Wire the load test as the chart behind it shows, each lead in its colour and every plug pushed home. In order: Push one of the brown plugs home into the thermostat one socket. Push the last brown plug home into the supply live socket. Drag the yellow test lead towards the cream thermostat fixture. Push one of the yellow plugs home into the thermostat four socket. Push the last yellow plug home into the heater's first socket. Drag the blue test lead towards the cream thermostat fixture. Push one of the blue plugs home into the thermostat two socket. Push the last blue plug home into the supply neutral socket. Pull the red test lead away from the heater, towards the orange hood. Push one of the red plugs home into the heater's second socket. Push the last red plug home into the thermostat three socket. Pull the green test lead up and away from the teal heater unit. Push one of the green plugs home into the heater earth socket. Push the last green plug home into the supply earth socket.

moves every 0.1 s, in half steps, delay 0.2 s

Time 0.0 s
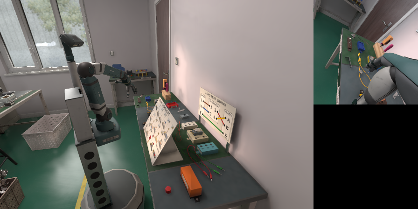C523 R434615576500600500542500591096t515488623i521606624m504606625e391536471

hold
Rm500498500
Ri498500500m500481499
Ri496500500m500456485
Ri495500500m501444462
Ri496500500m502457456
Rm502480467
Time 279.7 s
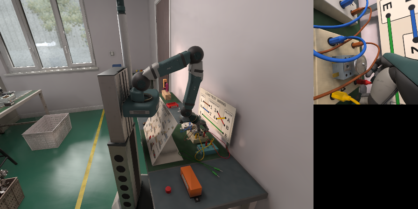C523 R579657468532586460574504567012t517527607i517566607m507543575e552521468

R504502499500498498500
R503504497496496493500m499502502
R503504495495496489500
R503504495495496487500
R501504496496496491500m500501502
hold
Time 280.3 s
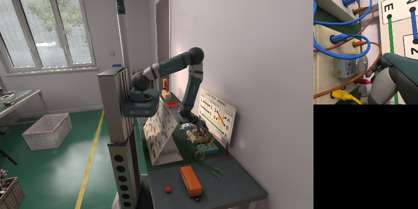C523 R579658468537583459572502569012t517528607i517566607m506544575e553523468

R502502500500500498500
R502502500
Rm500500501
Rt500505500i500495500m501500500
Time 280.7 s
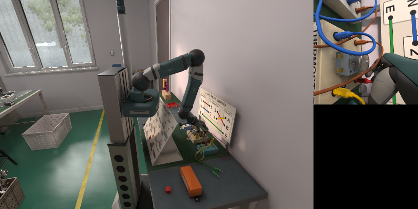C523 R579658467541581458571500570012t517528607i517566607m506544575e554526468

hold
hold
Ri500495500m499500500
Rt500501500i500495500
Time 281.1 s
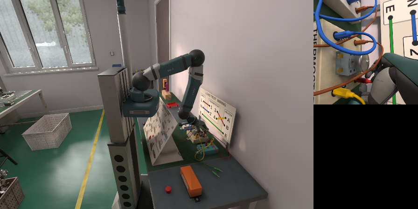C523 R579658467541581458571500570007t517531607i518562608m507544574e554526468

Rt500498500
Rt500496500i501495500
Ri501495500m500500501
R500502500t501503499i501497499
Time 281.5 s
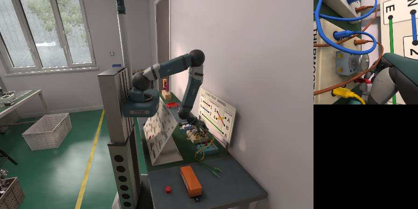C523 R579658467541581458571500570004t517532607i518558608m506544573e554526468

Rt501511496i501493495m500500498
Rt501516493i502488492m500500497
Rt501515492i502487491
Rt501514493m500500497
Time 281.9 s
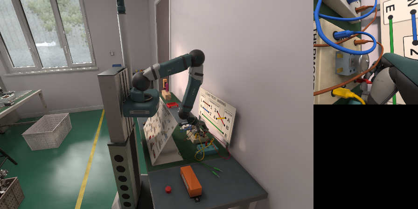C523 R579658467541581458571500570001t518534606i519556607m506544572e554526468

Ri502486492m500500497
Rt502514492
Rt502514492m500500497
hold
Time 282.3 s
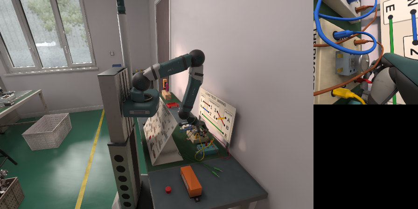C523 R579658467541581458571500570000t517535606i519556608m506544569e554526468

R500504500t502514492m500500497
R498510500
R498516499m500500497
R497518497
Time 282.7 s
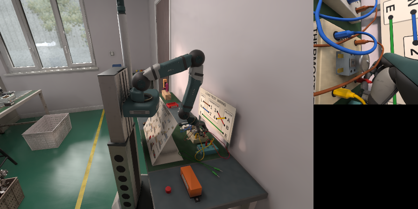C523 R579658467541581458571500570000t517535606i519556608m506544566e554526468

R497518497
R499518494
R499520496
R501520498
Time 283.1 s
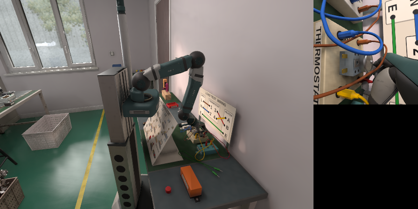C523 R579660467542581458571499570000t516536605i519556607m506544563e555528468

R501520498
R502520500
R500520500
R500520498
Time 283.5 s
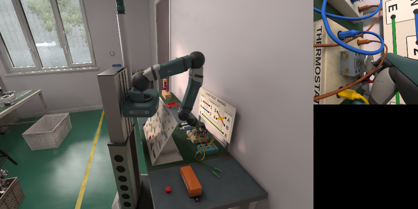C523 R579660467542581458571499570000t516536604i519556607m506544563e555528468

hold
R499518496
R501518494
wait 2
R499520496
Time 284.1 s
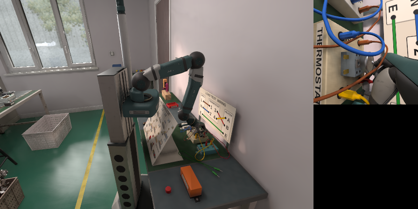C523 R579660467542581459571499570000t515536604i519556607m506544563e555529469

hold
R497522495
R496522493
R498524492
